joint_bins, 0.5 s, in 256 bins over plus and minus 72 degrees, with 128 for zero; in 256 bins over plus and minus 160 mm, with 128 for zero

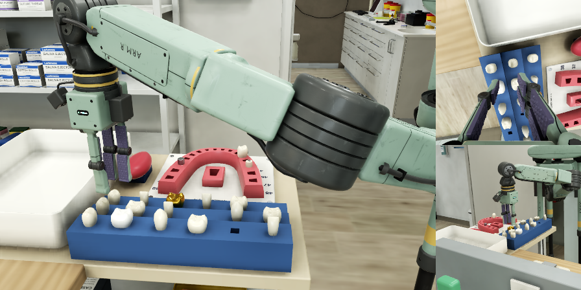R joints -34 111 79 80 70 104 -24, 768 -92 113, -1 0 -100, -45 -89 1, 34. Torso joints 618. Base. Camera 684 502 402, -14 -91 -38, -99 16 -1

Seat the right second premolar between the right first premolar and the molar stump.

129 126 134 118 132 125 119 72 128 128 128 128
